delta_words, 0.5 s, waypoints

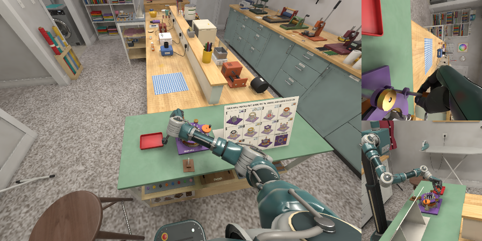R 13 613 512, 56 71 43, -61 -1 80, 0, tips 15 40 125, 16 55 125, 6 45 63, -10 42 56, -22 42 51. Base. Head -10 50. Camera 731, 0 77 64, 100 0 0

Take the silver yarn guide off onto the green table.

R left 1 near 2 tipaway 0t500497500i500503500m500500500r501500500l500500500 B500500500 E500500
